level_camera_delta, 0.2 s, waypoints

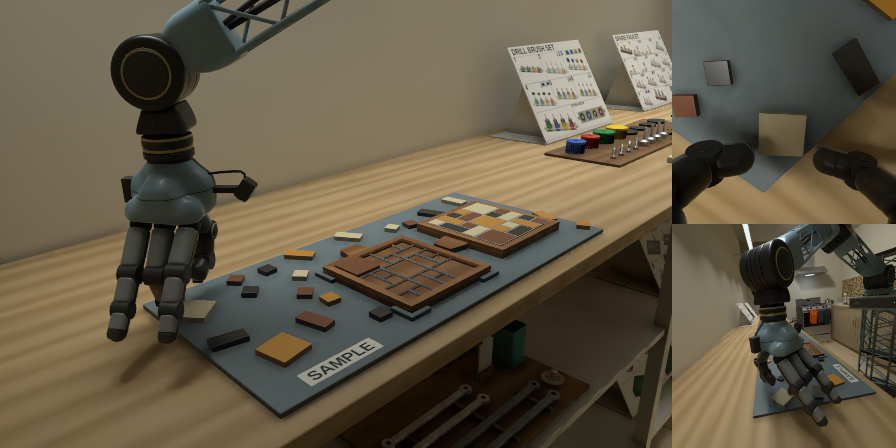R -204 331 664, 0 100 0, -16 0 -99, 47, tips 0 -36 158, 30 124 157, 0 34 160, -30 122 159. Camera 376, -1 35 94, 100 3 0

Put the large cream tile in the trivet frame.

R500500501499500501501t500500500i500500500m500500500r500503497
